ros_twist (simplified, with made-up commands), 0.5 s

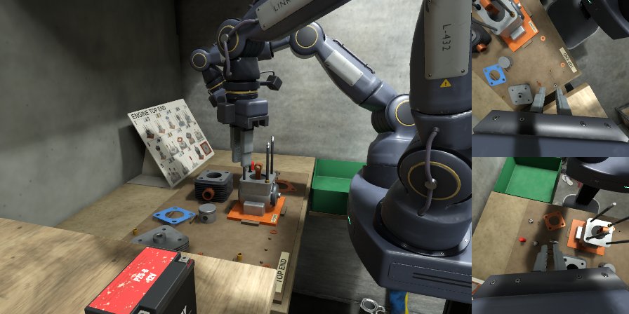R 534 -195 1045, -45 -17 -88, -33 94 -1, 11. L 407 189 1050, 0 0 -100, -77 64 0, 21. Base. Camera 242 742 1242, 29 -91 -31, -95 -30 -1

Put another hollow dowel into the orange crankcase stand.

right_twist: {linear: {x: -0.110, y: 0.173, z: 0.073}, angular: {x: 0.01, y: -0.01, z: -0.57}}
right_gripper: {position: 0.000}
left_twist: {linear: {x: 0.000, y: 0.000, z: 0.000}, angular: {x: 0.00, y: 0.00, z: 0.00}}
left_gripper: {position: 0.021}
cmd_vel: {linear: {x: 0.000, y: 0.000}, angular: {z: 0.000}}
